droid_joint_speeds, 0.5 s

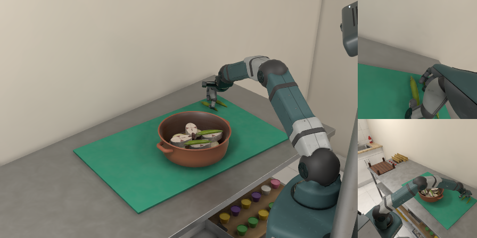R joints 40 56 64 21 17, 652 -463 19, 15 11 -98, 59 -81 0, 29, tips 16 16 107, 16 77 108, 6 43 74. Torso joints 586. Base. Camera -178 1218 1080, 43 -74 -52, -86 -50 0

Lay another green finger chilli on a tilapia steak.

[0.00, 0.04, -0.01, -0.03, 0.00, 0.69, 0.000, 0.000, 0.000, 0.000, 0.000, 0.000, 0.000, 0.000, 0.000, 0.000, 0.000, 0.000, 0.000]
